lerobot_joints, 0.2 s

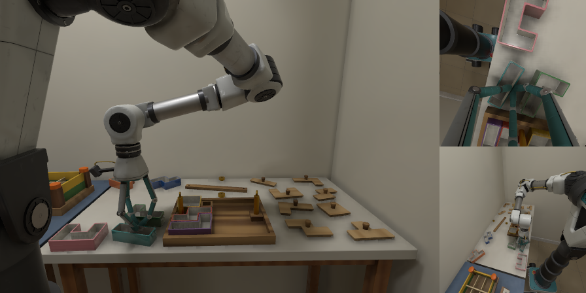R joints 69 46 -104 126 -120 77 -72, 277 -119 30, 0 0 -100, 93 -37 0, 0, tips 0 -8 198, 4 3 199, -4 3 198. Torso joints 503. Base. Camera -281 -266 382, 96 -15 -24, -16 -99 -1
{"j1.pos": 68.7, "j2.pos": 46.1, "j3.pos": -103.6, "j4.pos": 126.5, "j5.pos": -120.2, "j6.pos": 77.1, "j7.pos": -72.2, "grip.pos": 0, "thumb_x.pos": 0.0, "thumb_y.pos": -7.6, "thumb_z.pos": 198.0, "index_x.pos": 3.5, "index_y.pos": 2.9, "index_z.pos": 198.6, "middle_x.pos": -3.6, "middle_y.pos": 2.9, "middle_z.pos": 198.3, "t1.pos": 503.1, "forward.pos": 0.0, "left.pos": 0.0, "turn_left.pos": 0.0}

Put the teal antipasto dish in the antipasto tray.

{"j1.pos": 69.0, "j2.pos": 46.3, "j3.pos": -103.5, "j4.pos": 126.8, "j5.pos": -119.9, "j6.pos": 77.3, "j7.pos": -72.2, "grip.pos": 28, "thumb_x.pos": 0.0, "thumb_y.pos": 20.4, "thumb_z.pos": 184.0, "index_x.pos": -31.5, "index_y.pos": -18.1, "index_z.pos": 176.2, "middle_x.pos": 31.0, "middle_y.pos": -17.9, "middle_z.pos": 176.0, "t1.pos": 503.1, "forward.pos": 0.0, "left.pos": 0.0, "turn_left.pos": 0.0}
